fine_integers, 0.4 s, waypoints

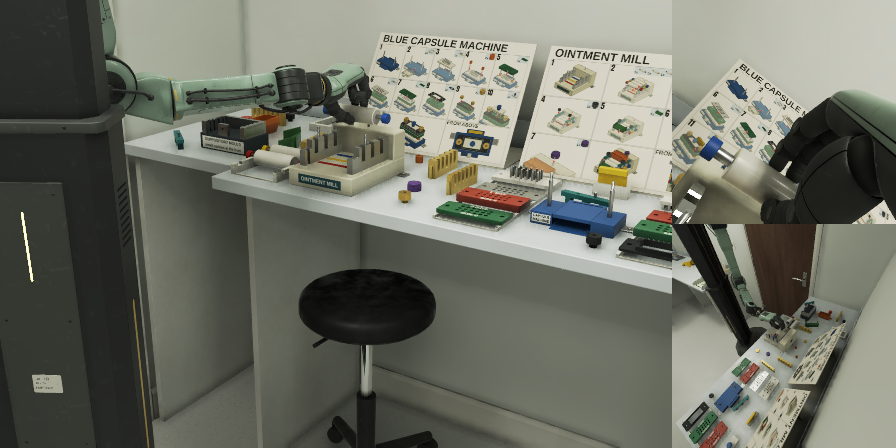R 477 -459 151, 56 -36 -74, 63 -40 67, 27, tips 19 33 148, 31 79 150, 8 79 149, -14 51 68. Base. Camera -1262 -509 533, 94 5 -35, 5 -100 -1
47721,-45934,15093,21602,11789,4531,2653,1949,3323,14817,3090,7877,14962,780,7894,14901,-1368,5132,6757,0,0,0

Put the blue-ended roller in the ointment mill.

47755,-45718,13040,21501,11917,4445,1209,2231,5686,14110,2941,6710,14632,709,6910,14555,-1363,5047,6804,1,0,0
